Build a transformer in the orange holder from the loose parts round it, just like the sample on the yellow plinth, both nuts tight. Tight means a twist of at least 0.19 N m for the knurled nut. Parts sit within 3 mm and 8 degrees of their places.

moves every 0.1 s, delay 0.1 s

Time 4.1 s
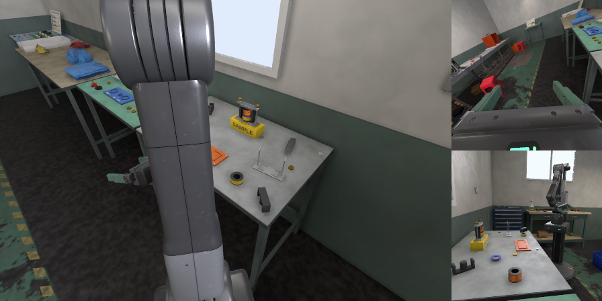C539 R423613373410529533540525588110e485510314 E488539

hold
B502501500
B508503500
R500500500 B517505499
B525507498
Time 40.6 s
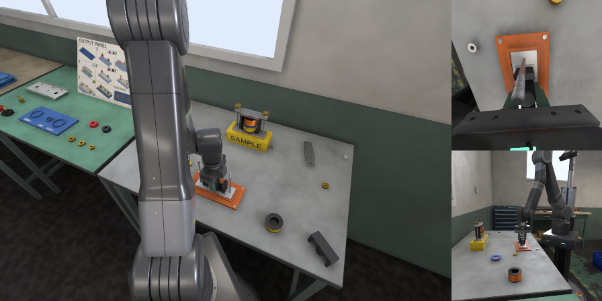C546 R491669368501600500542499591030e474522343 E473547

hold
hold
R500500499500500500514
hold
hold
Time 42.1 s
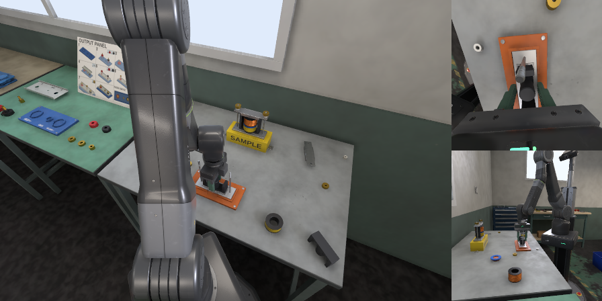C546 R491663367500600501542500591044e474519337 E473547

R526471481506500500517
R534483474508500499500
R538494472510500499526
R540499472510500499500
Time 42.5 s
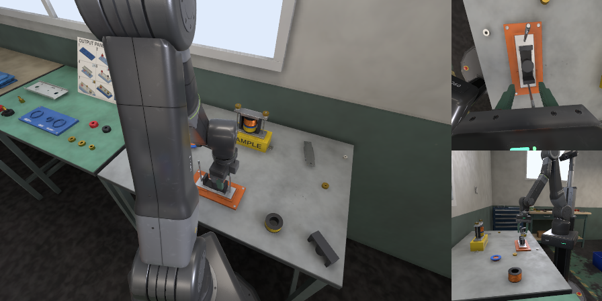C546 R501652360500600509542491590060e479510319 E473547

R540499471510500498509
R540499471510500498500
R540499470509500498500
R541499471509499498500
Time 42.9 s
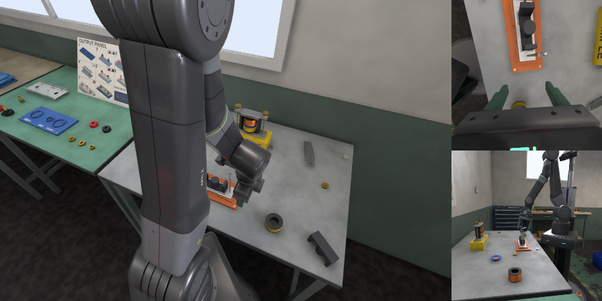C546 R519651348501597525541476588079e489508311 E473547

R539500472509499499500
R534506475508499499500
R528512480507499498500
R516513488
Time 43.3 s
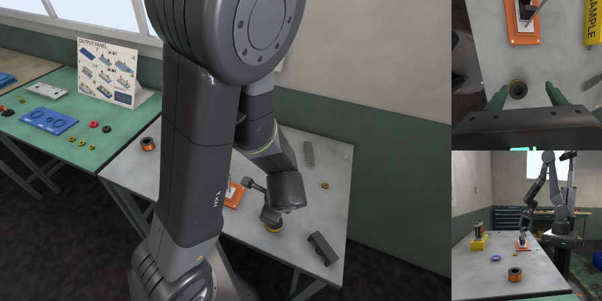C546 R536652336503592539540464584079e502510304 E473547

R506511495
R500507499500500500500
hold
hold
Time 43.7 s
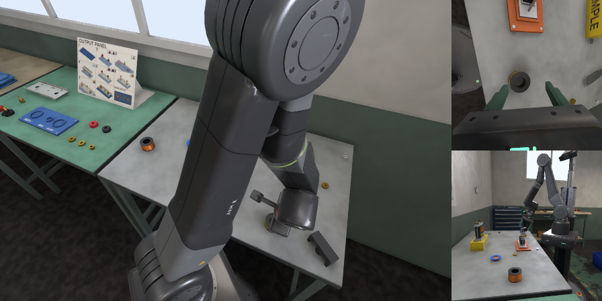C546 R540656332503591542539460583079e512513304 E473547

hold
hold
hold
R498500501
hold
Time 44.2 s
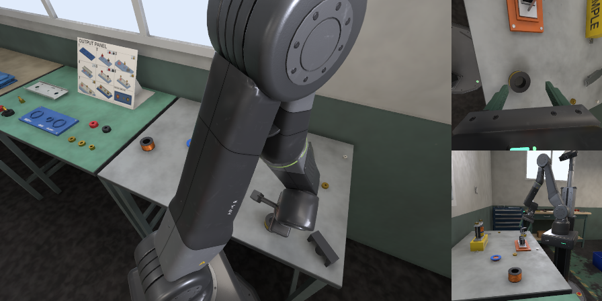C546 R540656332503591542539460583079e512513304 E473547

hold
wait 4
R499501500498500500500
R499503500496500500500
R498505500492500501500
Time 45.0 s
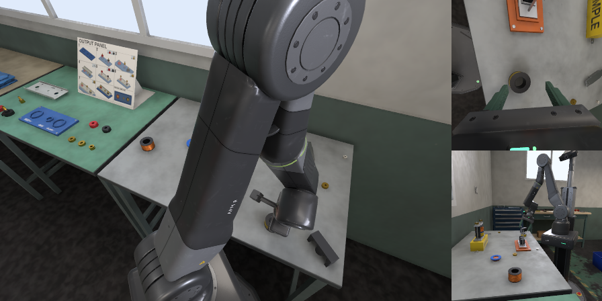C546 R540657333503592540540462584079e511513306 E473547

R498507499487500501500
R499509500484500501500
R499510500483500501500
R500512500483500500500
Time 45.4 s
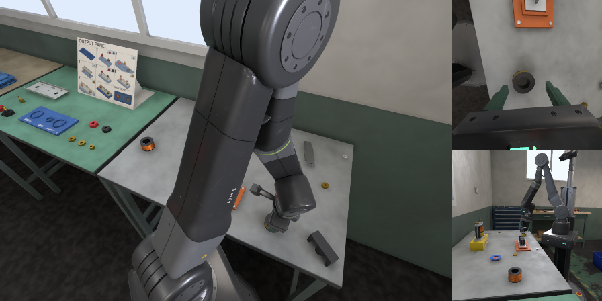C546 R540661332501598521540481590079e510515316 E473547

R500514500484500500500
R500519500489500500500
R499524499495500500500
R499520499498500500500
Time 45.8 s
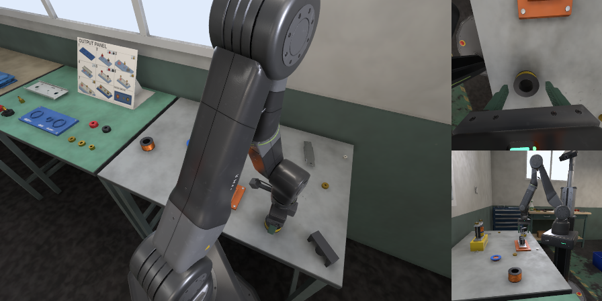C546 R540667333500600502540498592079e512520325 E473547

R499513499
hold
R499501499
hold
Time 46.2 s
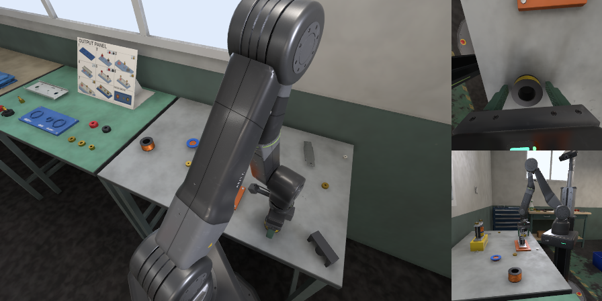C546 R540673332500600500540500592079e517525331 E473547

R500500500500500499460
R500500500500500499460
R499499500500500500460
hold
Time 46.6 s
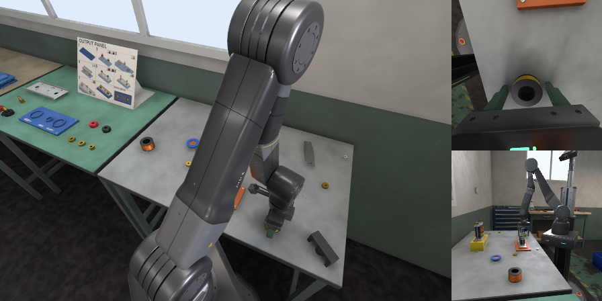C546 R540674332501600500540500592079e517525331 E473547

R499499499500500500460
R499500499500500500490
R499500500500500500490
R499500500500500500490
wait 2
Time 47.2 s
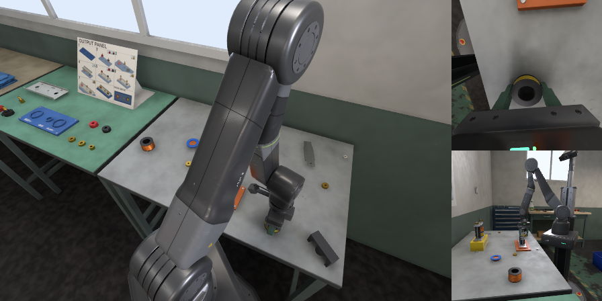C546 R540673332500600500540500592057e517525331 E473547

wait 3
R498494501
R495486503
R487476508
R480467513
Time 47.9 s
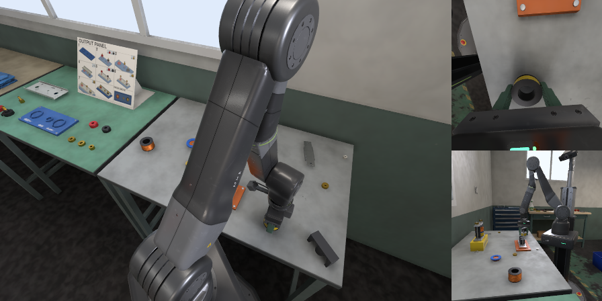C546 R537668334500600500540500592057e510520328 E473547

R474462518
R470461521
R468461522
R468462523
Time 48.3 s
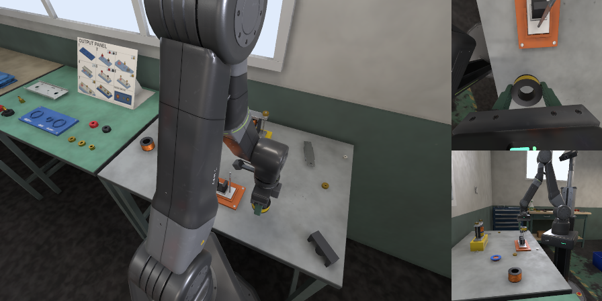C546 R527653342501600500540500592057e496512319 E473547

R467463524500501501500
R466464524
R465466525
R463470527
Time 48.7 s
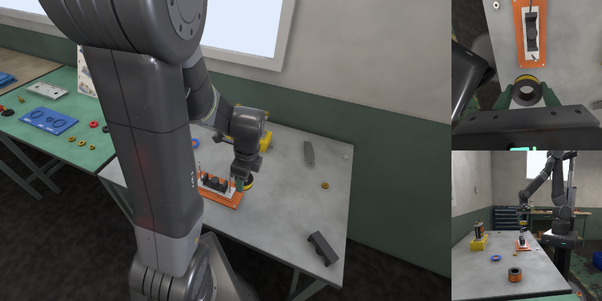C546 R512637352501600499541500591057e481506305 E473547

R460482529501501500500
R460499529
R468521523
R478539517
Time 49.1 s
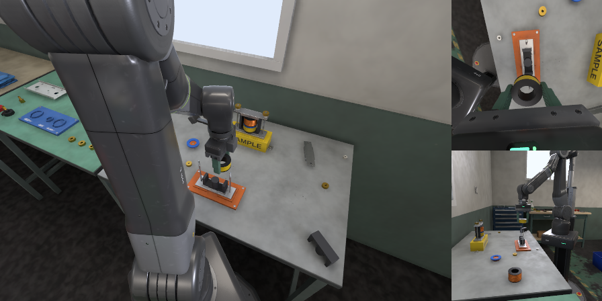C546 R496632364501600500541499591057e476506303 E473547

R487546510
R494543504
R498532501
R499520500
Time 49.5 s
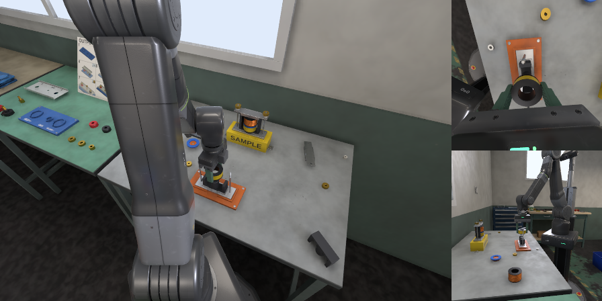C546 R491653368501600500541500591057e474513326 E473547

R499509499
hold
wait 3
R500499499
R501499499
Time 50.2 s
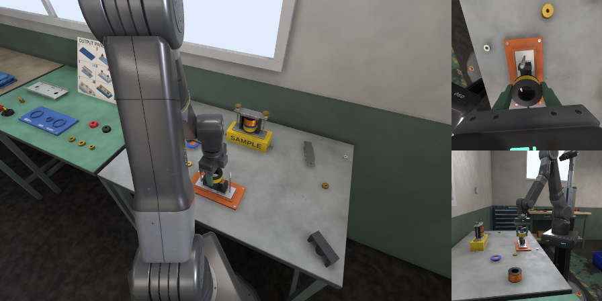C546 R491655368500600500541500591057e474514329 E473547

hold
R500499499
hold
hold
R500499499
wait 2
R499503499500501500500
R499506499
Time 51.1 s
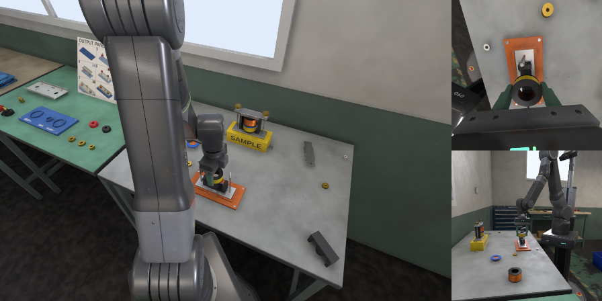C546 R491655368500600500541500591057e474514329 E473547

R499507499
R499507499
R500509499500500501500
R500512499
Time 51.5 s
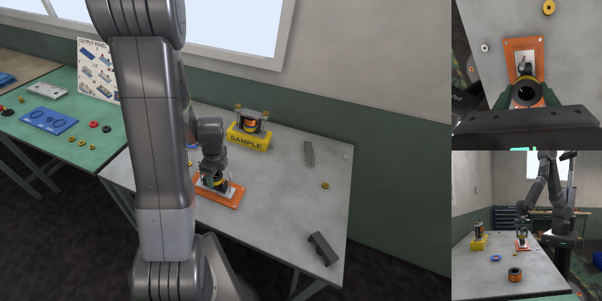C546 R491659368500600500542500591057e474516334 E473547

R500514499
R499515499
R499511499
R500506499
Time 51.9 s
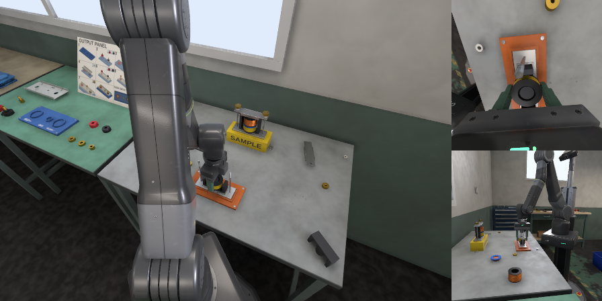C546 R491665368500600500542500591057e474520339 E473547

R500502499
hold
hold
R500501499500500500515
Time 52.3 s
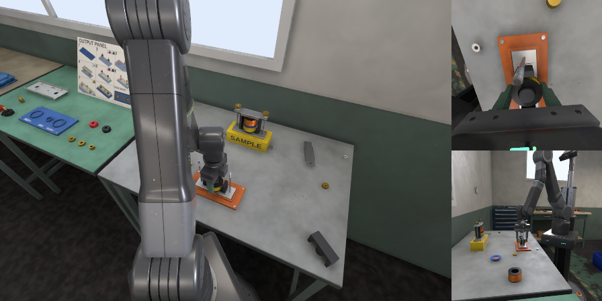C546 R491666368500600500542500591057e474521341 E473547

hold
hold
hold
hold
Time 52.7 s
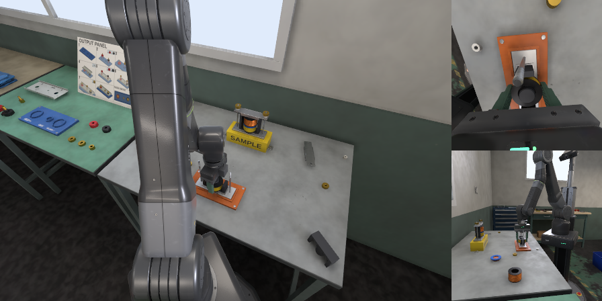C546 R491667368500600500542500591057e474521341 E473547

hold
R499499500
hold
hold
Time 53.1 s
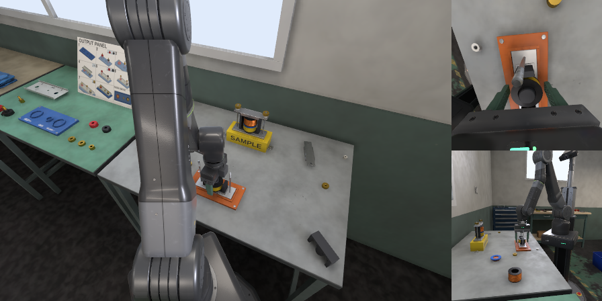C546 R491667368500600500542500591072e474521341 E473547

hold
R500494499
R500486499
R500474499
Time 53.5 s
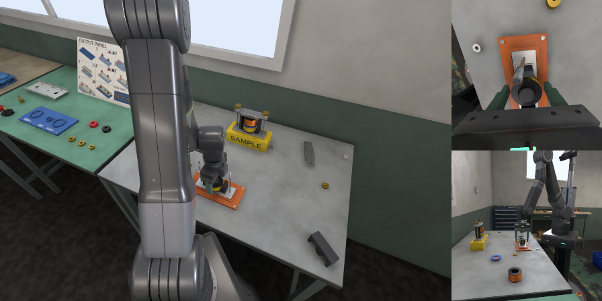C546 R491664368500600500542500591072e474519338 E473547

R500464499
R500456499
R500451499
R499449499
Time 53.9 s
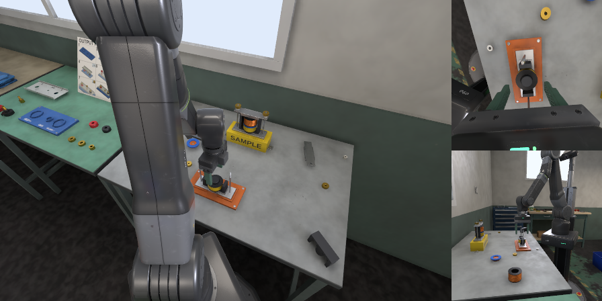C546 R491645368500600500542500591072e474510318 E473547

R498450502
R493459514502500503500
R487472528504501506503
R482493539505501508500
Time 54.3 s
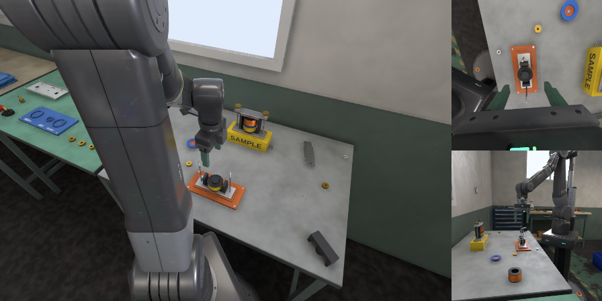C546 R488627374495600504543499590072e474506306 E473547

R479510545506500509505
R479517546506500509500
R479518546507501509500
R478518546508501509500
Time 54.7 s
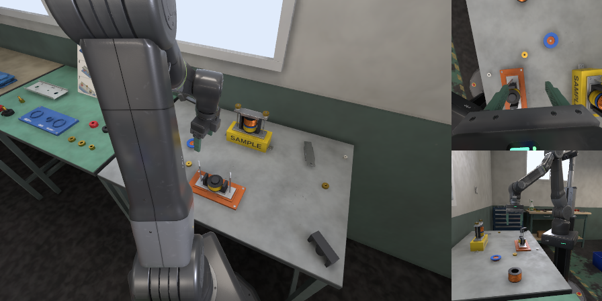C546 R479633394482598512544496590077e474511321 E473547

R478518545508500509503
R479518545508500510500
R479519545507500510500
R481522543507500509500
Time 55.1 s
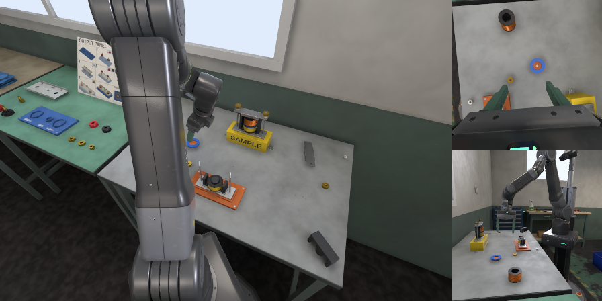C546 R470640412470593522544493589080e474517334 E473547

R483527537507500507500
R488532525505501505500
R493534513503501503500
R498527505
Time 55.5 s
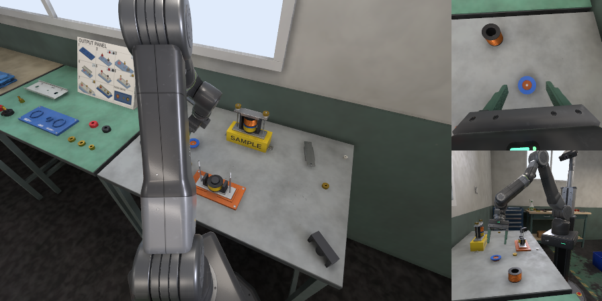C546 R464653426462588528545491589080e473527349 E473547

R500517500
R500508498
hold
R500499499
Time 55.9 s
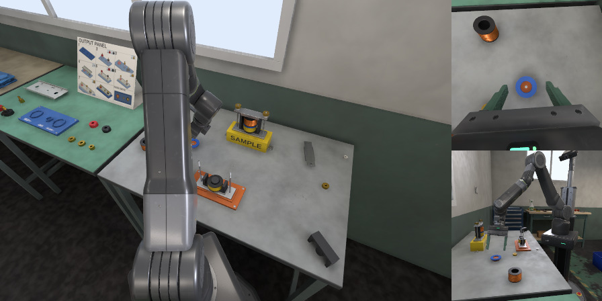C546 R464660427462588529546491588080e474532355 E473547

hold
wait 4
R499500499499500499500
R499502499497500497500
R499505499494500493500
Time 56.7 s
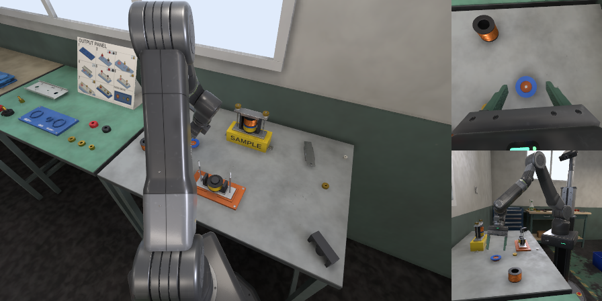C546 R464660427463588528546491589080e473532356 E473547

R500507499492500489500
R499508499491500487500
R499508499490500486500
R500508499489499486500
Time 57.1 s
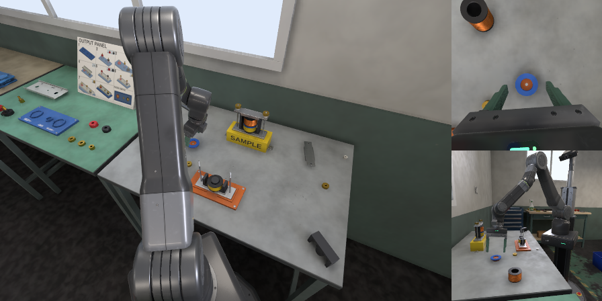C546 R463663427478596516544495589080e468534358 E473547

R500508500490499486500
R500509500492500488500
R500510499494500491500
R500511499497499495500
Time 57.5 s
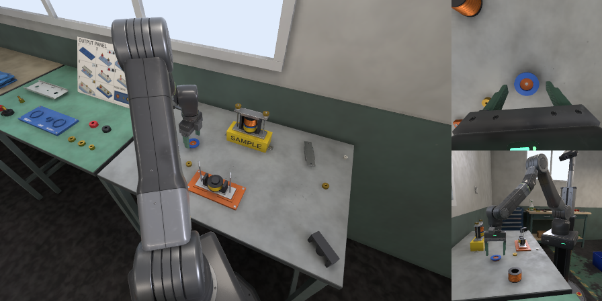C546 R464667427497600502543500590080e461540362 E473547

R499510498
R500505498
R500501499
hold
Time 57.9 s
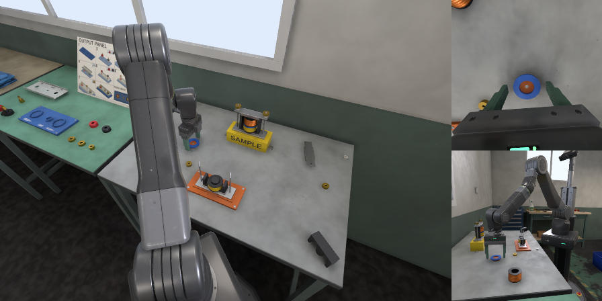C546 R464671427499600500543500590080e459543365 E473547

R500499499500500500460
R500499499500500500460
R500499499500500500460
R500499499500500500460
R500499499500500500460
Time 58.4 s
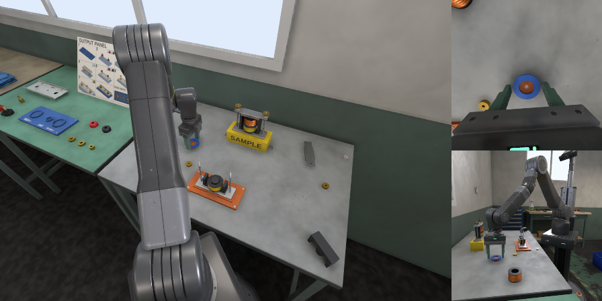C546 R464671427499600500543501590057e459543365 E473547

R500499499500500500490
R499499499500500500490
R499499499501500500490
hold
hold
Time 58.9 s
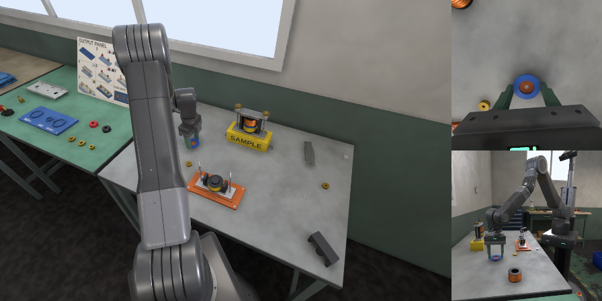C546 R463671427499600500543500590057e459543365 E473547

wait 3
R501494497
R502488495
R505479488
R509472480
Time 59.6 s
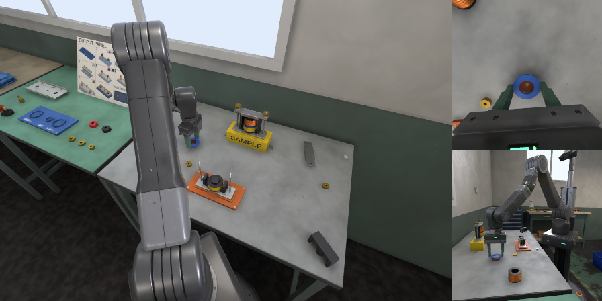C546 R464669426499600500543500590057e459541363 E473547

R513467472
R514466467
R515466465
R516466465
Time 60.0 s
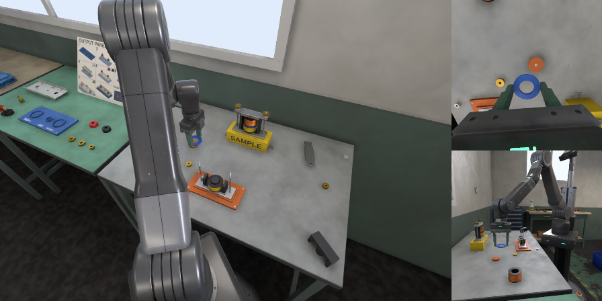C546 R469655415499600501543500590057e463529351 E473547

R516467464
R516467464
R517468463
R517471462
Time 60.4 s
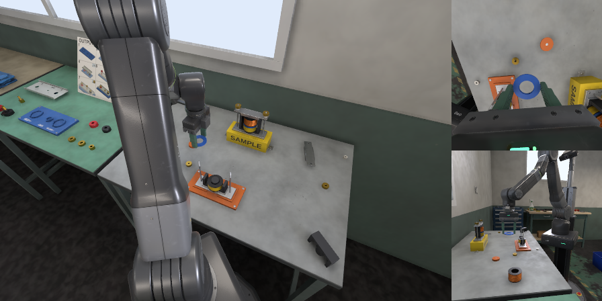C546 R476641400499600501543500591057e468517333 E473547

R518475460
R519482458
R519497458
R518514461
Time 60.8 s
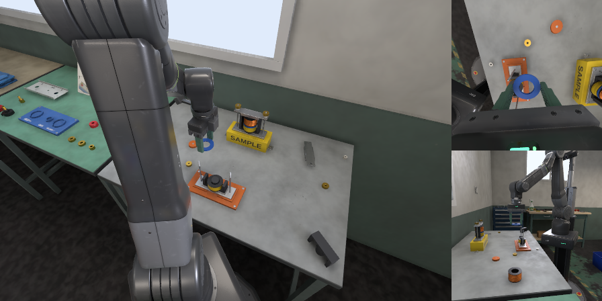C546 R484630382499600501543500591057e472509314 E473547

R513531471
R508542481
R504543490
R502537495
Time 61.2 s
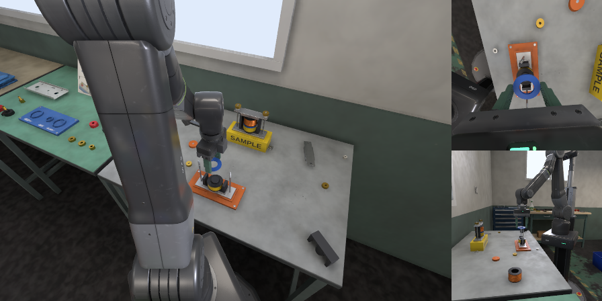C546 R490642369499600500543500591057e474509316 E473547

R501526498
R500515499500500500500
R499507499
hold
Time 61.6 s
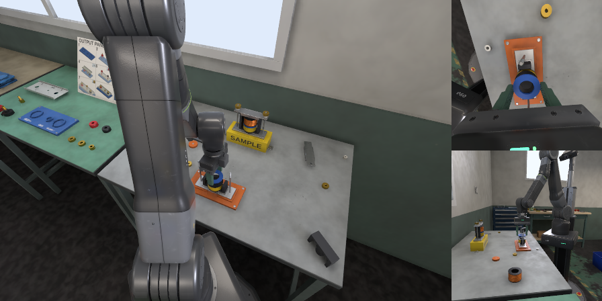C546 R491654368499600500543500590057e475514328 E473547

hold
hold
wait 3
R500503499
R500507499
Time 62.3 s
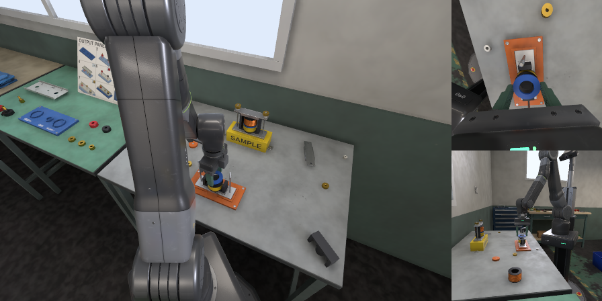C546 R491655368499600500543500590057e475514329 E473547

R500508500
R500507500500499500500
R500506499
R500505499
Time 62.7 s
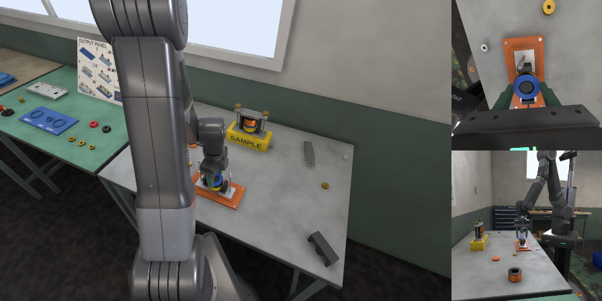C546 R491659368499600500542501591057e475516332 E473547

R499503499
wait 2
R500500499
R500500499500500500515
hold
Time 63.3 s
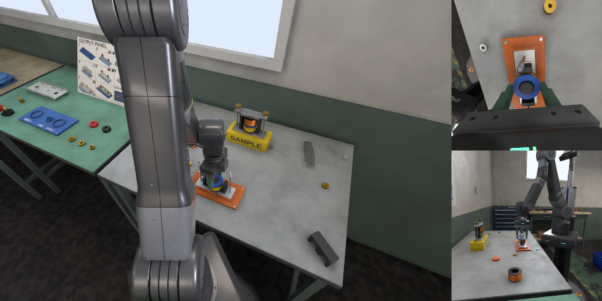C546 R491660368499600500542500591057e475517334 E473547

hold
hold
hold
hold
R497495502501501500500
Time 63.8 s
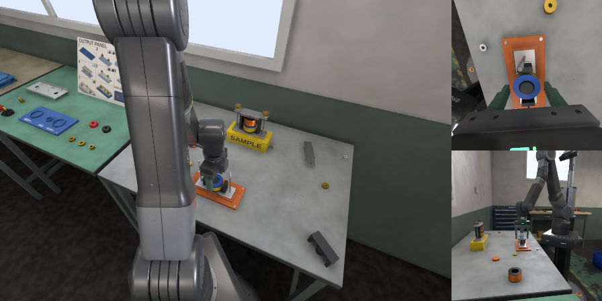C546 R491660368499600500542501591072e475517334 E473547

R491491505501501501500
R480489513502502503500
R470490521503504505503
R461493527503506507500
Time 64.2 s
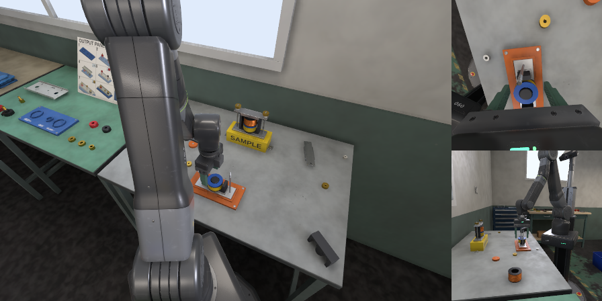C546 R485656372496600502544500590072e473515332 E473547

R457495531504506508504
R455496532504506508500
R455497531505506507500
R455498531505506507500
